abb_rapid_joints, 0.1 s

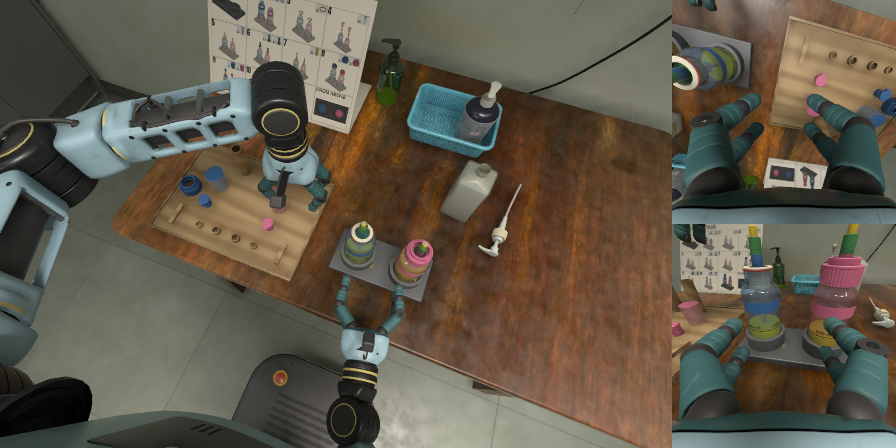R joints -45 -1 -26 117 41 15 32, 374 -54 83, 98 18 -10, 18 -98 0, 83, tips 19 -50 131, 19 49 131, -19 49 131, -19 -50 132. L joints 76 38 -75 101 81 -99 -17, 465 129 186, -2 -1 -100, -20 98 0, 47, tips 18 31 131, 19 -32 131, -19 -32 131, -19 32 131. Torso joints 678. Base. Camera 211 -41 711, 39 14 -91, 36 -93 1
T_ROB_R: MoveAbsJ [-44.5,-0.9,-26.5,116.7,40.9,15.2,31.9], vmax, fine, tool0;
T_ROB_R: g_MoveTo 82.5;
T_ROB_R: Set_thumb [18.5,-49.6,131.0];
T_ROB_R: Set_index [18.6,49.1,131.2];
T_ROB_R: Set_middle [-18.6,49.2,131.1];
T_ROB_R: Set_ring [-18.6,-49.6,131.5];
T_ROB_L: MoveAbsJ [76.0,37.6,-74.8,101.3,81.2,-98.6,-16.8], vmax, fine, tool0;
T_ROB_L: g_MoveTo 47.0;
T_ROB_L: Set_thumb [18.3,31.5,131.1];
T_ROB_L: Set_index [18.6,-31.7,131.3];
T_ROB_L: Set_middle [-18.6,-31.8,130.9];
T_ROB_L: Set_ring [-18.6,31.5,131.3];
Set_torso [678.1];
Set_base [0.0,0.0,0.0];

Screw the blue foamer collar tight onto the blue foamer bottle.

T_ROB_R: MoveAbsJ [-41.8,3.6,-29.8,116.2,55.6,19.4,20.1], vmax, fine, tool0;
T_ROB_R: g_MoveTo 82.8;
T_ROB_R: Set_thumb [18.5,-49.9,130.9];
T_ROB_R: Set_index [18.6,49.5,131.2];
T_ROB_R: Set_middle [-18.6,49.6,131.1];
T_ROB_R: Set_ring [-18.6,-49.9,131.3];
T_ROB_L: MoveAbsJ [75.8,38.2,-74.8,101.5,81.2,-98.5,-16.3], vmax, fine, tool0;
T_ROB_L: g_MoveTo 47.2;
T_ROB_L: Set_thumb [18.9,32.0,130.8];
T_ROB_L: Set_index [18.6,-32.1,131.3];
T_ROB_L: Set_middle [-18.6,-31.6,130.8];
T_ROB_L: Set_ring [-18.6,31.9,131.4];
Set_torso [679.0];
Set_base [-0.1,0.2,0.0];
